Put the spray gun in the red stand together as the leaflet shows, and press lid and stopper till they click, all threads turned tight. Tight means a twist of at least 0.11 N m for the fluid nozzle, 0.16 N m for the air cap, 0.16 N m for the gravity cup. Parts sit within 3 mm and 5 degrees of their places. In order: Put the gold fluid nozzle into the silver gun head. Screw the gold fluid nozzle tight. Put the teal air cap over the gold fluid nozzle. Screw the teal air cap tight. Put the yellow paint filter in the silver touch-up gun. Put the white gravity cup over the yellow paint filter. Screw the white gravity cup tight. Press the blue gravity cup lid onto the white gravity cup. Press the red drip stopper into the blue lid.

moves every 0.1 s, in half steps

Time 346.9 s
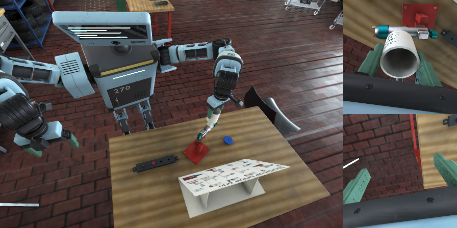C551 R409633316500600500596500529110e350580365 L564654378500600500412500452055e575609454

L501500502500612500500
L501500502499612498500
L501500502499612498500
L501500502499612498500
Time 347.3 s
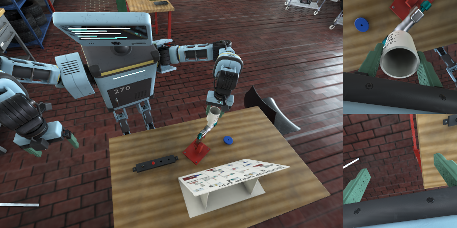C551 R409632316500600500596500529110e350581365 L564654378499600500406499534055e576611453

L503500501499612498500e501506497
L503500501499612498500
L503500501499612498500
L503500501497612499500e502506499
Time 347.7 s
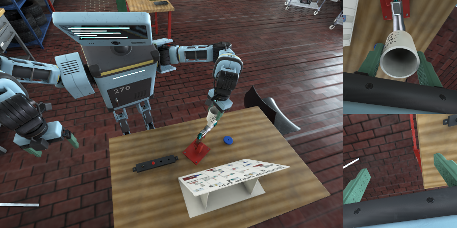C551 R409633316500600500596500529110e350581365 L563654378499600501453499588055e576613452

L503500501497612499500
L502500499497612499500
L502500499497612499500e502508499
L502500499497612499500
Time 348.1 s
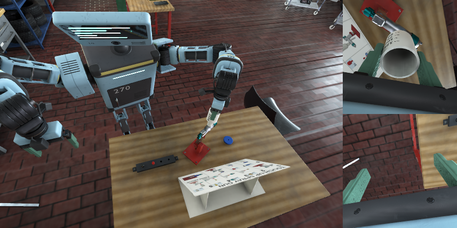C551 R409632316500600500596500529110e350581365 L563654378500600501545499589055e577614452

L502500499497612499500
L502500499498612501500e502502506
L502500499498602501500
L502500499498582501500
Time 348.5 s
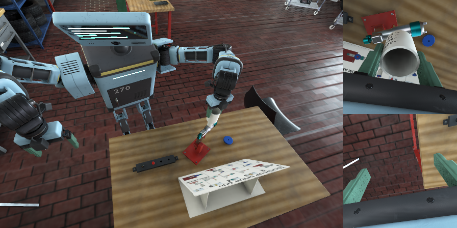C551 R409633316500600500596500529110e350581365 L564654378500600501595500532055e577615452

L502500499498562501500
L502500499498544501500
L502500499498526501500
L502500499500512500500
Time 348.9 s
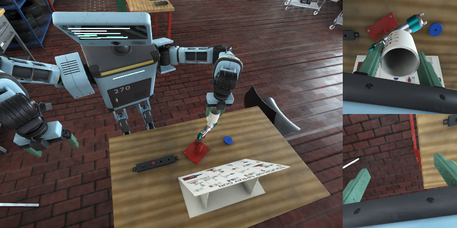C551 R409632316500600500596500529110e350581365 L564654378500600500600500506055e577617452

hold
hold
L502500499500502500521
hold
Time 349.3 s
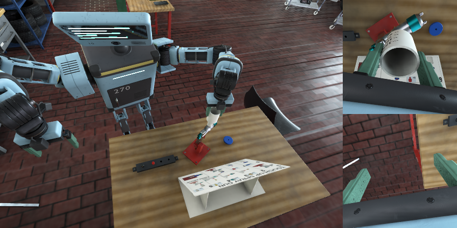C551 R409632316500600500596500529110e350581365 L564654378500600500600500505063e577617452

hold
L498500501500500500500
L498500501
hold
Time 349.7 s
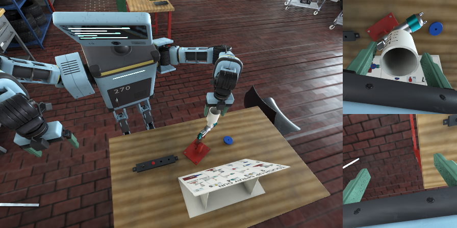C551 R409633316500600500596500529110e350581365 L564654378500600500600500504076e577617452

L500486500
L500460500
L506430500500492500500
L517406500500478500500e484456491
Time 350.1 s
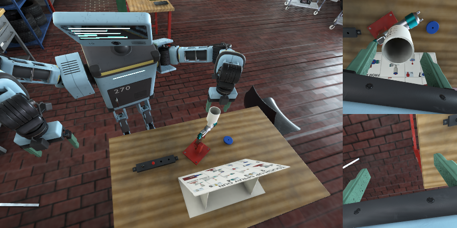C551 R409632316500600500596500529110e350581365 L565643378500600500600500509076e576613451

L545410501500466500500e482444496
L582434503500458500500e485454501
L608466505500454500500e490480497
L620488504500454500500e495492491
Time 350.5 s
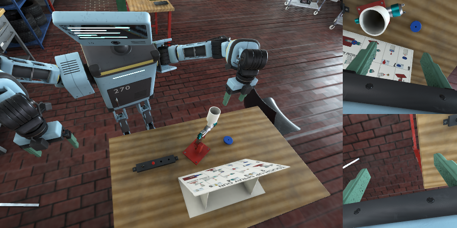C551 R409632316500600500596500529110e350580365 L580631379500600500593500536076e573604450

L614526505500454500500
L597560504499454498500
L573590502499452498500
L545610501499452498500
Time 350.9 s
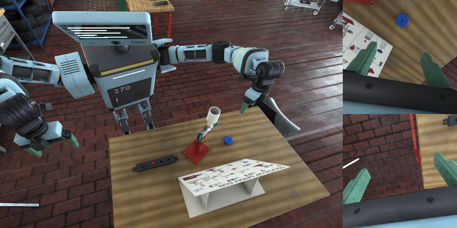C551 R409633316500600500596500529110e350580365 L602646380499600500572500569076e574609448

L522620501500454500500
L508622499500454500500
L502622499500454500500
L500622500500454500500
